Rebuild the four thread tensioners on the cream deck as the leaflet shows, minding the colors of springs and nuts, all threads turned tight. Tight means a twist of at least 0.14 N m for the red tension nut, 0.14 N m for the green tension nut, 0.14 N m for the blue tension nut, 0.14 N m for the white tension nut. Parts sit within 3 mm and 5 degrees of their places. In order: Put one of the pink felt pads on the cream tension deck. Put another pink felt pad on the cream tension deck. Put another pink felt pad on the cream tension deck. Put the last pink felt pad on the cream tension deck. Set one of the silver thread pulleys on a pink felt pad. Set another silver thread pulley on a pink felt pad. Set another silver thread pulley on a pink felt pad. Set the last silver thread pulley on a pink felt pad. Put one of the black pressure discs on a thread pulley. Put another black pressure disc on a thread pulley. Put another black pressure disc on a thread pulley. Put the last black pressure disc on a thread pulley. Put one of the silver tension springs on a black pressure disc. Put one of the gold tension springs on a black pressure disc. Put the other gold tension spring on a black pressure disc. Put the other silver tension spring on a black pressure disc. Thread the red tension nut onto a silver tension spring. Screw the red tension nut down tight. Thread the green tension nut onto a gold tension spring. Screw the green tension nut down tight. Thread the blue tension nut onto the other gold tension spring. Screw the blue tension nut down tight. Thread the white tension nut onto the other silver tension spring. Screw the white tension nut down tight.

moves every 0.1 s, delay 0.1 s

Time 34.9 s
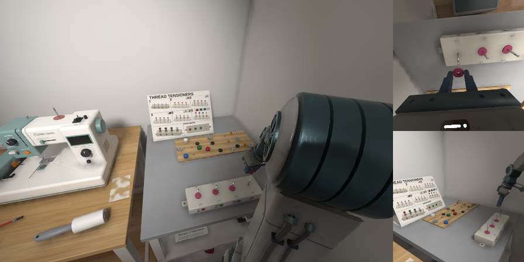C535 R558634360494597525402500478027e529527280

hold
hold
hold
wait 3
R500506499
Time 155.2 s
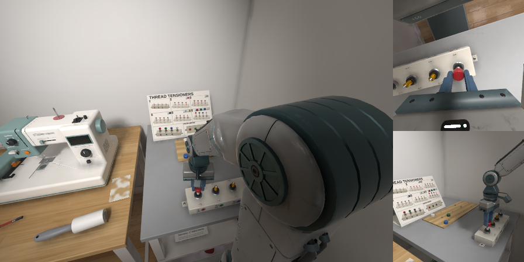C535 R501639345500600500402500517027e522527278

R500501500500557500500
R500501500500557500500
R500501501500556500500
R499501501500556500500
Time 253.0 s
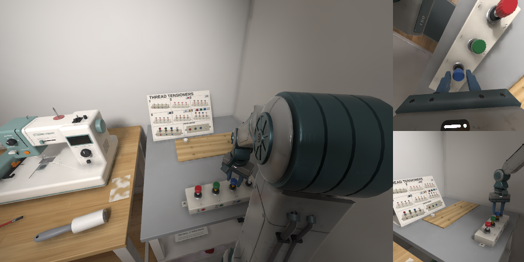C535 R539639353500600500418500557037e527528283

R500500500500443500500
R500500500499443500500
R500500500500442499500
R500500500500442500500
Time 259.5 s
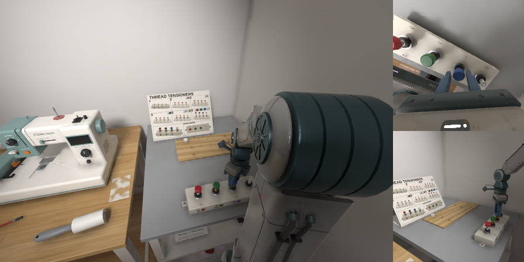C535 R539639353500600500555500584036e527528284

R500500500500442500500
R501500500500442500500
R500500500500442500500
R500500500500443500500
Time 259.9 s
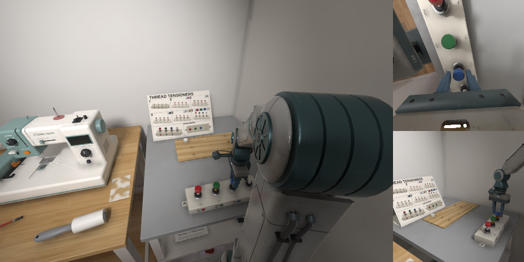C535 R539640353500600500476500597036e527528284

R500499499500443499500
R500500500500442499500
R500500500500442500500
R500500500499442500500
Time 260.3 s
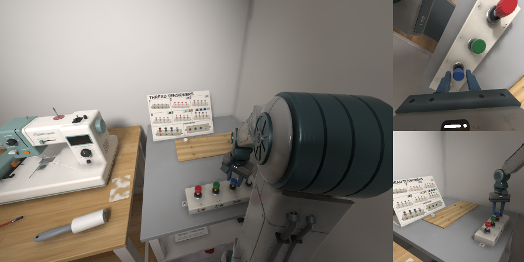C535 R539639353501600500418500557036e527528283

R500500500500442500500
R500500500500442500500
R500500500500443500500
R500500500500443500500
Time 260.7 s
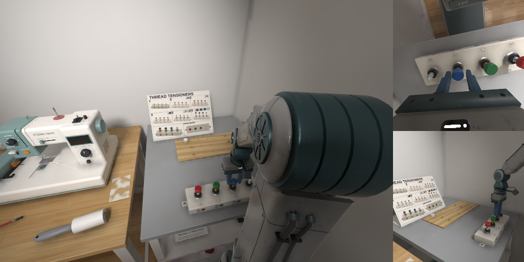C535 R539639353500600500405500469036e527528284

R500500500500442500500
R501500500500442500500
R501500500500442500500
R500500500500442500500
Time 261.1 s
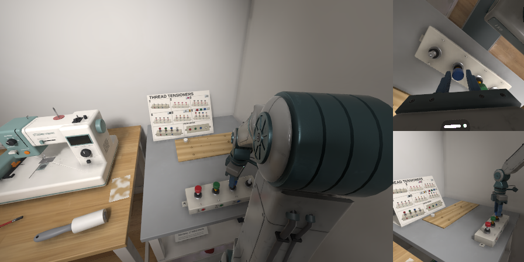C535 R539640353500600500457500410036e527528284

R500500500500442499500
R500500500500442500500
R500500500500442500500
R500500500500443500500
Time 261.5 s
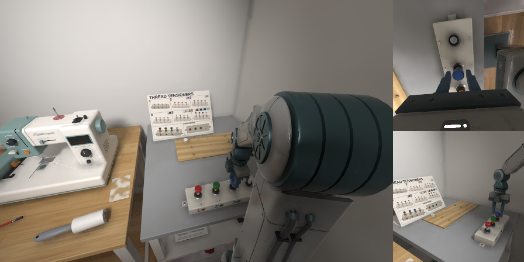C535 R539640353500600499537499407036e527528284

R500499500500443500500
R500499500500446500500
R500500500500465500500
R500500500500486500500
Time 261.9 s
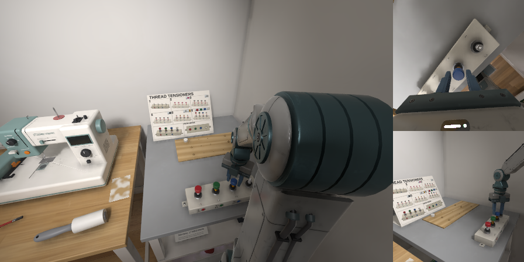C535 R539639353501600500591499459036e527528284

hold
R500500500500500500464
hold
hold
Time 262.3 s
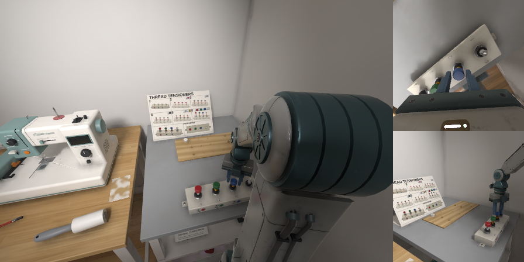C535 R539639353501600500593499464027e527528284

hold
R500500500500504500500
R500500500500522500500
R500500500500543500500
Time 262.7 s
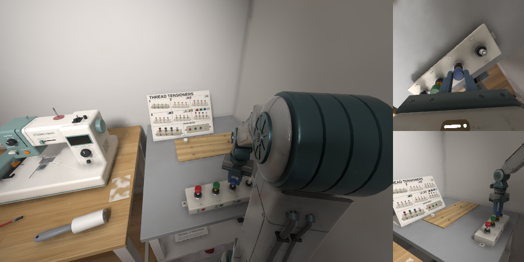C535 R539639353500600500588499453027e527528284

R500500500500555500500
R500500500500557500500
R500500500500557500500
R500500500500557500500
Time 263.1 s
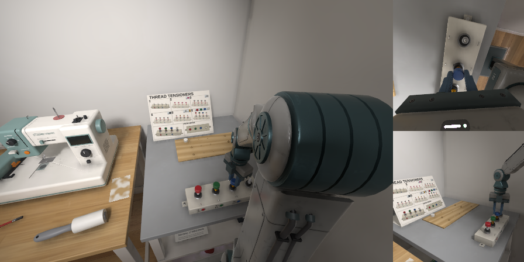C535 R539639353500600500539500408027e527528284

R500500500500557500500
R500500500500557500500
R500500500500557500500
R500500499500557500500
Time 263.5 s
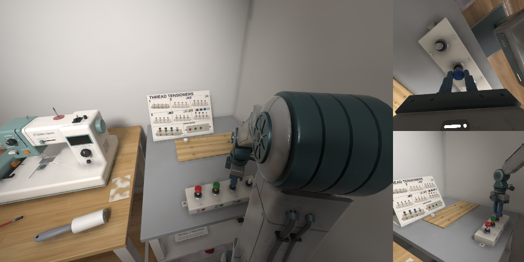C535 R539639353500600500460500408027e527528284

R500500499500557500500
R500500499500558500500
R500500499500558500500
R500500499500557500500
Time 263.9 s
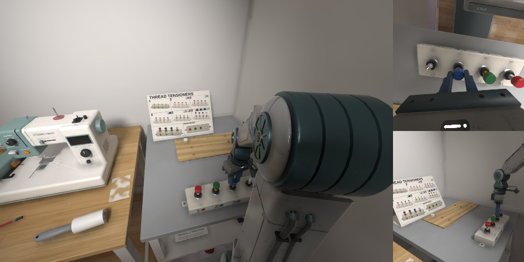C535 R539639353500600500403500476027e527528284

R500500499500557500500
R500500499500557500500
R499500499500557500500
R499500499499557500500
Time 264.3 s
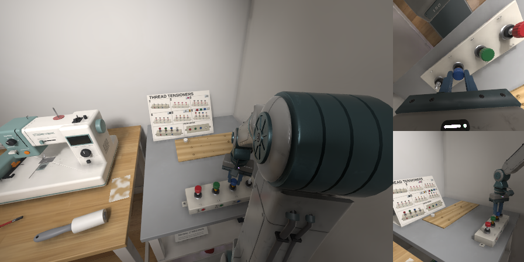C535 R539639353500600500410500544027e527528283

R499500499499557500500
R499500499500557500500
R499500499500557500500
R499500499500558500500
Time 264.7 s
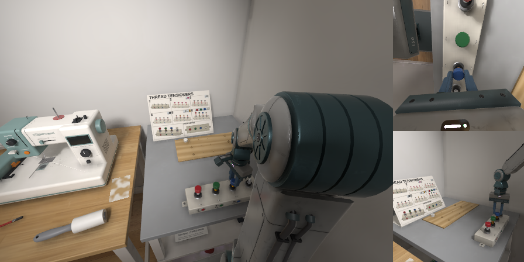C535 R539640353501600500480500598027e527528283

R499500499500558500500
R499500499500557500500
R499500500500557500500
R499500500500554501500
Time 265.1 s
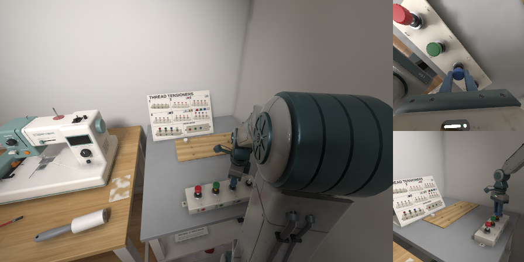C535 R539640353501600500557499582028e527528284

R500500500500536501500
R500500499500515500500
hold
hold
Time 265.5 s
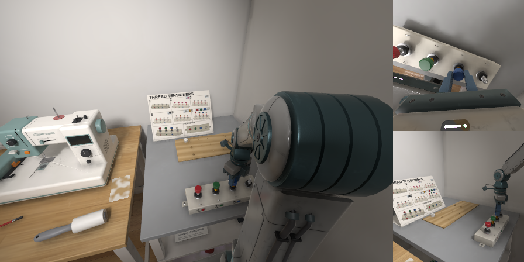C535 R539640353500600500579500561027e527528284

R500500499500514500500
R500500499500525500500
R500500499500521500500
hold
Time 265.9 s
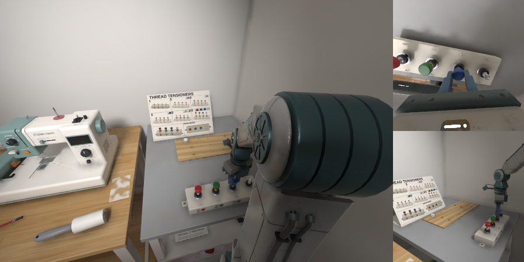C535 R539640353501600500591499542027e527528284

R499500500
hold
R499500500500502500510
hold
hold
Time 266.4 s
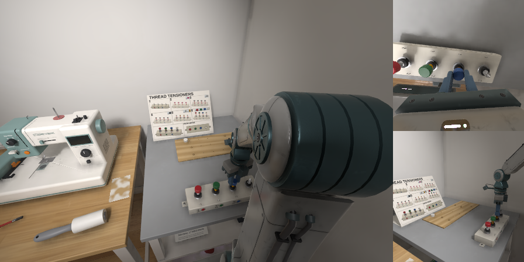C535 R539640353501600500592499540037e527528284

hold
hold
hold
R496490507500496500500
R491481515500490500500
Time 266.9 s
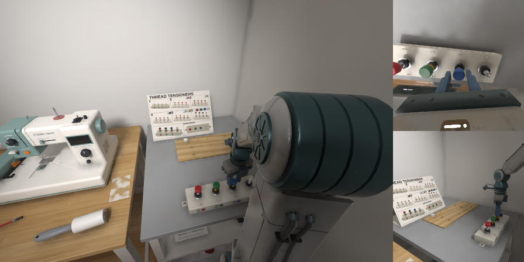C535 R539639353501600500592499539037e527528283

R484482527500476500500
R478489536500463500500
R474495542499455500500
R473497543500453500500e502508537
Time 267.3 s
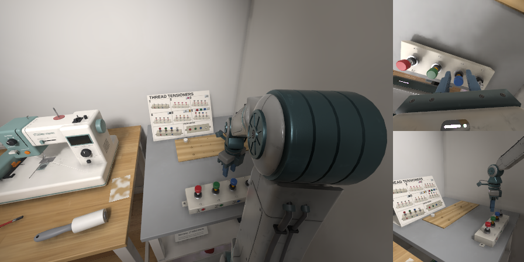C535 R532633365501600500570499571037e526529292

R473499543500452501500
R475500543500452501500
R473500543500452500500
R473500542501452500500
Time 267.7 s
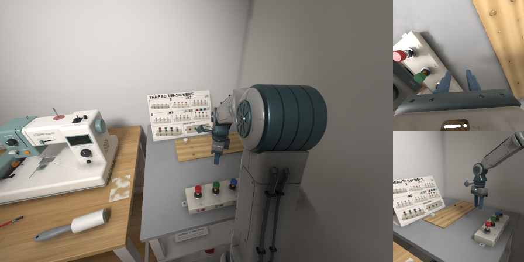C535 R521633383500600499509501600037e527533308

R474500542501452501500
R475501543500453501500
R474504543500453500500
R474508542501452500500
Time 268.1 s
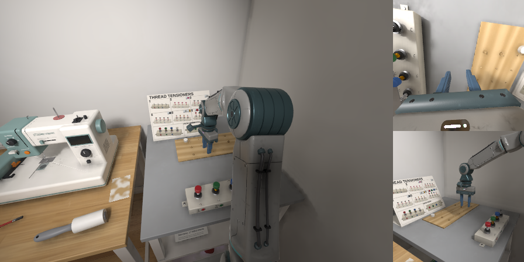C535 R511633401501600499445501583037e527541324

R474511541501452501500e502529541
R475512542501452501500e501533541
R475512542501453500500e498537541
R475512542501453500500
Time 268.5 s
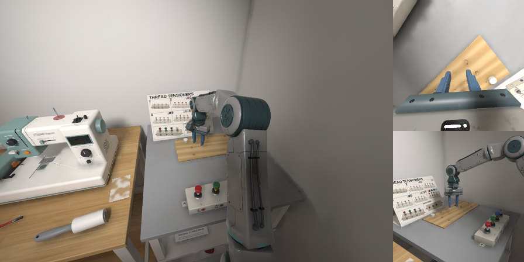C535 R500637418500600499404500530037e527555340

R475512541501452500500
R476514542501452500500
R476515540501453500500
R477517539500456501500
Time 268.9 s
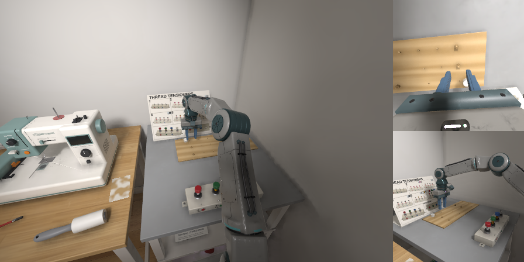C535 R490643435501600500407500463037e521575356

R481519532500466501500
R486522524501478500500
R492515513502489500500
R497506505501496500500
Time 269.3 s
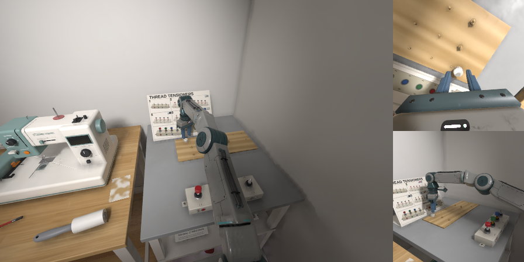C535 R483650446500600499430499429037e511594363

hold
hold
hold
hold
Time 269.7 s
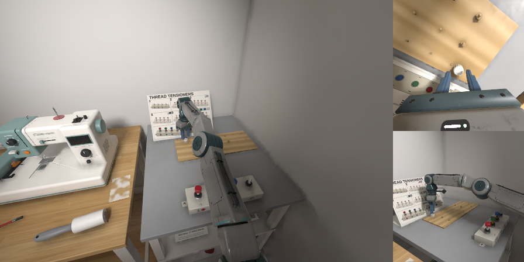C535 R482651447500600500432500426037e509597364

hold
R500509500
R500517500
R500520500
R500515500
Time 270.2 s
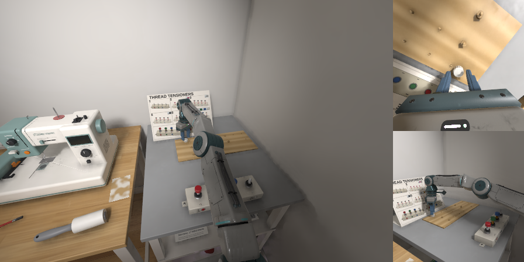C535 R483656447500600500432500426037e510597364

R500508500
hold
hold
R500500500500500500463
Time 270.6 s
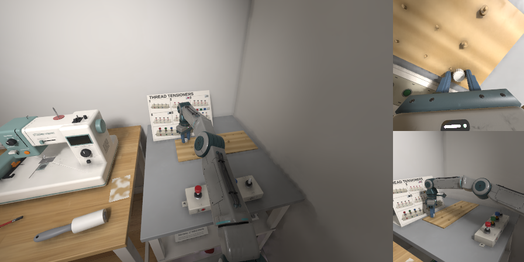C535 R483659447500600500432500427037e511598364

hold
hold
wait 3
R500488500
R501477499
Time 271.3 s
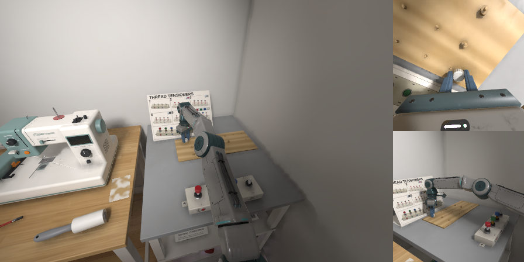C535 R483659447500600500432500427027e510598364

R506470493
R512472484
R522474474
R529478465500501500500
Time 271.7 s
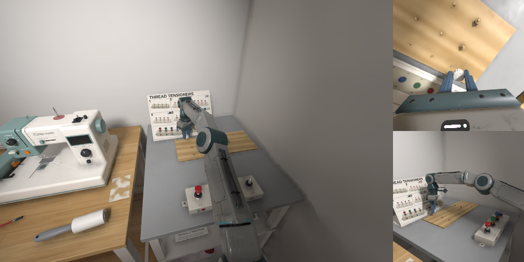C535 R486647443500600500432500427027e518582359

R534482459e544442468
R536484456499501500500e540449465
R537486455499501500500e534455463
R537487455e528459460
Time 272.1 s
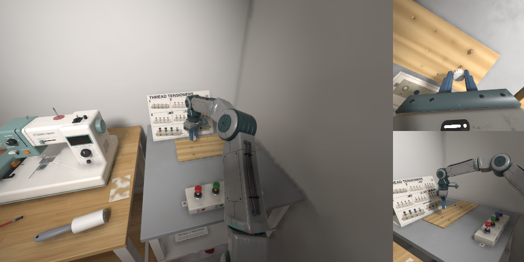C535 R500640427500600500431501428027e534560345

R537487455499501500500e524463458
R537487456499501500500e520466457
R538489456499502500500e516469456
R538491455e512472455
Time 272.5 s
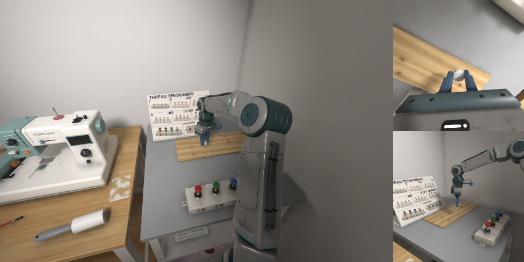C535 R513635411500600500430500429027e541549332

R538493455499501499500e508475455
R538495455499501499500e504477455
R538496456500501500500e500479456
R539497455500501500500
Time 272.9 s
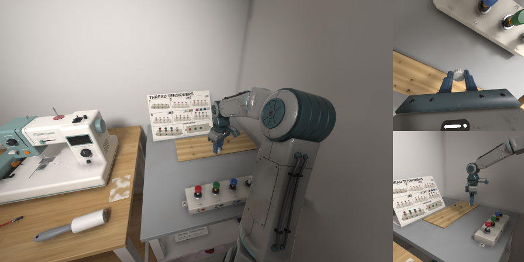C535 R530632390501600500428500430027e544536308

R539497455499502500500
R538497455
R538499456
R538501457500501499500
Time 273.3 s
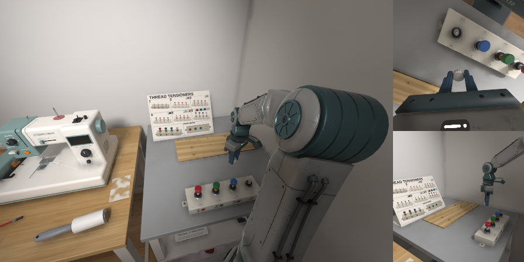C535 R546631371500600500427500432027e539530292

R531507465
R523511474
R513510486
R505505494
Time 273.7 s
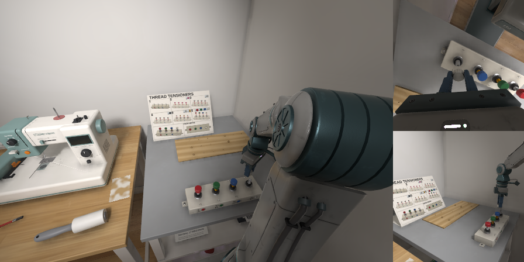C535 R558634358500600500426501432027e535528286

hold
hold
hold
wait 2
R500505500
